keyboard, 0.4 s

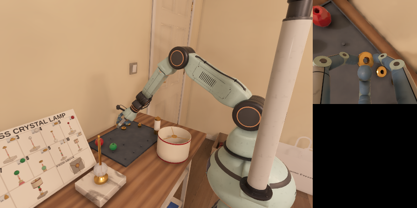R -202 535 979, -60 80 8, 21 6 98, 28, tips 0 -22 136, 18 15 149, 18 -10 95. Base. Camera 612, 2 35 93, 100 -7 0

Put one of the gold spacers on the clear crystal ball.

> d3 r17 s20 q2 x15
